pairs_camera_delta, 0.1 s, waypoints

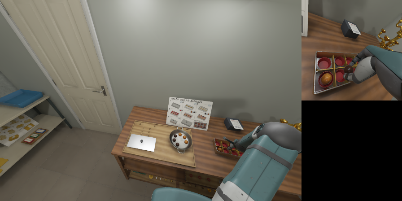R 639 378 810, -6 72 69, 85 -33 42, 14, tips 15 27 124, 15 69 125, 6 43 70. Base. Camera 890, 0 -78 -63

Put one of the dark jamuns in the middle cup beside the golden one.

position x=+0 y=+19 z=+15 rotation rx=-0.1 ry=+0.2 rz=-0.1 grip=-14 thumb thumb_x=+0 thumb_y=+4 thumb_z=-1 index index_x=+0 index_y=-3 index_z=-1 middle middle_x=+0 middle_y=+0 middle_z=+1 | base forward=+0 left=+0 turn_left=+0.0
